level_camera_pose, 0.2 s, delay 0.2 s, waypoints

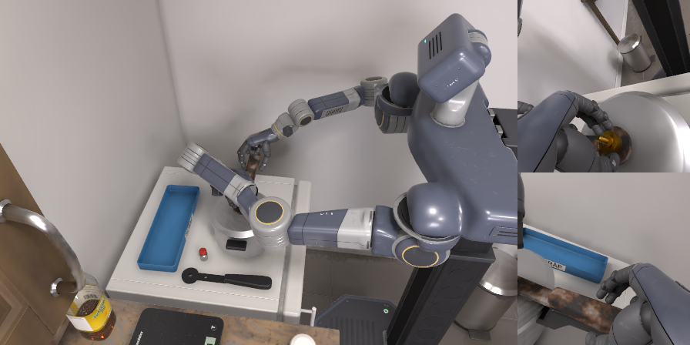R -39 890 983, -22 92 -32, -97 -17 19, 44, tips 15 17 124, 24 76 126, 6 77 125, -10 40 66, -21 39 60. L -71 882 807, 1 100 1, -93 1 -37, 29, tips 15 -25 125, 24 -70 126, 7 -68 126, -10 -40 66, -22 -39 60. Base. Camera 1894, -1 68 73, 100 2 0
R490722496478592468403483519044t500500500i500500500m500500500r500500500l500500500 L482720452501600501407501463029t500500500i500500500m500500500r500500500l500500500 B500500500

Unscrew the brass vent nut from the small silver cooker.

R490722495478592468403483519044t500499499r500501499 L482720451500600500407500463009t500497499i500505499m500505499l501500499 B501499500
